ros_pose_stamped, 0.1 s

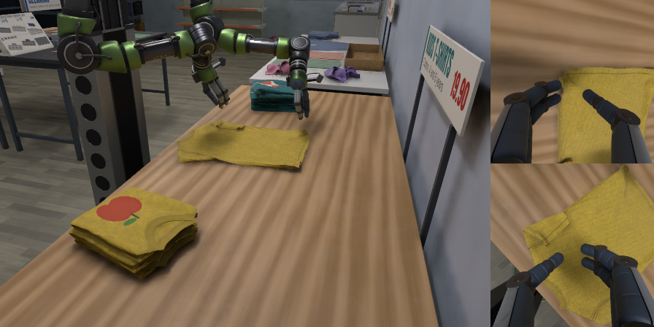R 290 48 127, 32 24 -92, 82 -56 14, 25, tips 0 -22 146, 12 21 146, -12 21 147. L 566 134 84, 21 -23 -95, -7 -97 22, 32, tips 0 25 146, 12 -24 146, -12 -24 146. Base. Camera 741 -1092 504, -27 85 -45, 95 30 0
right_pose: {position: {x: 0.2899, y: 0.0477, z: 0.1272}, orientation: {x: -0.861, y: -0.466, z: -0.201, w: 0.030}}
right_gripper: {position: 0.0255}
right_thumb: {thumb_x: 0.0000, thumb_y: -0.0217, thumb_z: 0.1455}
right_index: {index_x: 0.0115, index_y: 0.0209, index_z: 0.1464}
right_middle: {middle_x: -0.0115, middle_y: 0.0209, middle_z: 0.1467}
left_pose: {position: {x: 0.5663, y: 0.1341, z: 0.0840}, orientation: {x: 0.987, y: -0.021, z: 0.109, w: 0.113}}
left_gripper: {position: 0.0316}
left_thumb: {thumb_x: 0.0000, thumb_y: 0.0246, thumb_z: 0.1456}
left_index: {index_x: 0.0115, index_y: -0.0243, index_z: 0.1464}
left_middle: {middle_x: -0.0115, middle_y: -0.0240, middle_z: 0.1464}
base: {forward: 0.0000, left: 0.0000, turn_left: 0.000}

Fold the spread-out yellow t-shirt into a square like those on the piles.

right_pose: {position: {x: 0.2754, y: 0.0711, z: 0.1063}, orientation: {x: -0.818, y: -0.545, z: -0.184, w: 0.025}}
right_gripper: {position: 0.0260}
right_thumb: {thumb_x: 0.0000, thumb_y: -0.0219, thumb_z: 0.1456}
right_index: {index_x: 0.0115, index_y: 0.0213, index_z: 0.1465}
right_middle: {middle_x: -0.0115, middle_y: 0.0213, middle_z: 0.1467}
left_pose: {position: {x: 0.5686, y: 0.1360, z: 0.0730}, orientation: {x: 0.990, y: -0.011, z: 0.095, w: 0.103}}
left_gripper: {position: 0.0315}
left_thumb: {thumb_x: 0.0000, thumb_y: 0.0248, thumb_z: 0.1457}
left_index: {index_x: 0.0115, index_y: -0.0243, index_z: 0.1465}
left_middle: {middle_x: -0.0115, middle_y: -0.0244, middle_z: 0.1464}
